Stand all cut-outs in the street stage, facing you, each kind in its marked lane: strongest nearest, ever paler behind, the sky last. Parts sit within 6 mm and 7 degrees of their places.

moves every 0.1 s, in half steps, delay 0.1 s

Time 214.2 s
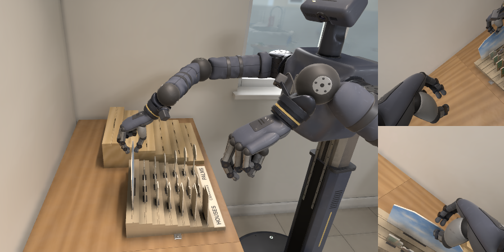C527 R459628456492600499402492484013t515532624i523560625m506560625r490541557l478541552e515579537 L533587373500600500599500515019t515470624i524436625m507436625r490460566l479461560e627572356

R510452551501500497500t500499500r500500503l500500502e496472549
R514458576501500497500r500500502l500501503e499476574 Le501502502
R519468591500500496500r500500502e503484590
R518472598500500496500r500500502l500500502 Le501500502
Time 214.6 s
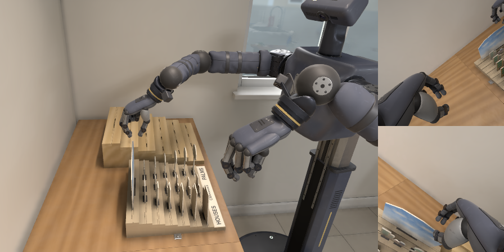C527 R461616466494600500402494484019t515530624i524564625m506564625r490540563l479539557e514574548 L533587372500600500599500515019t515470624i524436625m507436625r490460566l479461560e628571356

R519480600r500500502l500500501
R518480598501500497500r500500502
R521486599500500496500t500495500i500505500m500505500l501500501
R521486599500500496500t500487500i500514500m500513500
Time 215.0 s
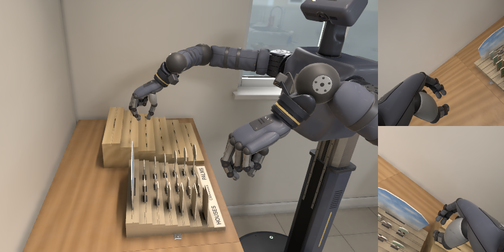C527 R465611488495600499401495484019t515530624i524564625m506564625r490540565l478540559e518572569 L533587373500600500599500515019t515470624i524436625m507436625r490460566l479461560e627571356

R519488600502500495500t500482500i500518500m500518500
R517490597
R517492592501500497500
R516494577501500497500
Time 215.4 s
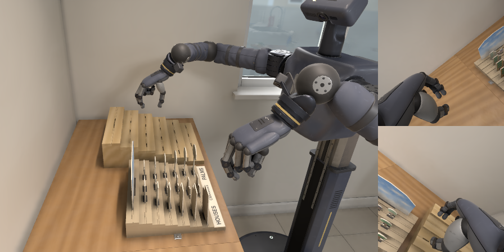C527 R470608510498600500401498484053t515513624i524581625m506581625r490540566l479539559e526572588 L533587373500600500599500515019t515470624i524436625m507436625r490460566l479461560e628571356

R513496561e535492547 Le501500502
R508496547
R507496537
R504498521
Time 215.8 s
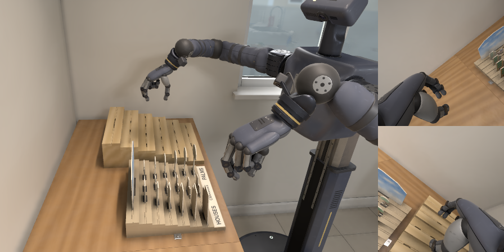C527 R473607524499600500401499484057t515511624i524583625m506583625r490540566l479539559e535571599 L533587373500600500599500515019t515470624i524436625m507436625r490460566l479461560e628571356

hold
hold
hold
hold
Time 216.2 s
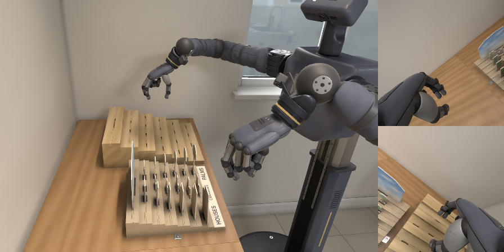C527 R473607527499600500401499484057t515511624i524583625m506583625r490540566l479539559e536571601 L533587373500600500599500515019t515470624i524436625m507436625r490460566l479461560e628571356

hold
hold
hold
hold
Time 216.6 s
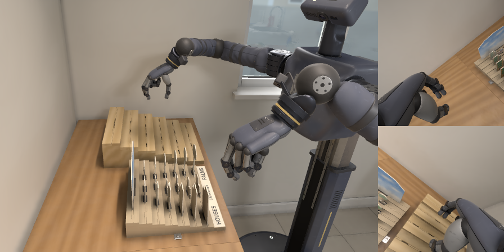C527 R473607527499600500401499484057t515511624i524583625m506583625r490540566l479539559e536571601 L533587373500600500599500515019t515470624i524436625m507436625r490460566l479461560e628571356

hold
hold
hold
hold
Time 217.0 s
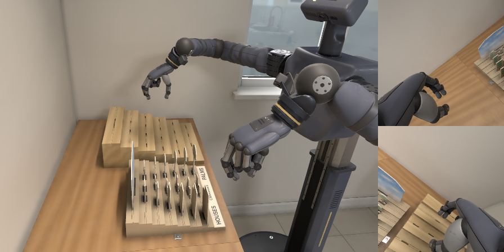C527 R473607526499600500401499484057t515511624i524583625m506583625r490540566l479539559e536571601 L533587373500600500599500515019t515470624i524436625m507436625r490460566l479461560e628571356

done
